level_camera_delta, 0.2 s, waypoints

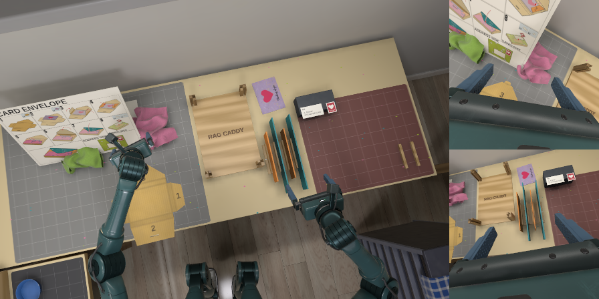R 254 997 59, -18 75 64, 96 0 27, 110. L -307 1065 194, -26 84 48, 88 1 47, 110. Base. Camera 2092, 0 99 16, 100 0 0

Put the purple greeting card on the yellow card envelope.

R500500500 L500501500 B517472491
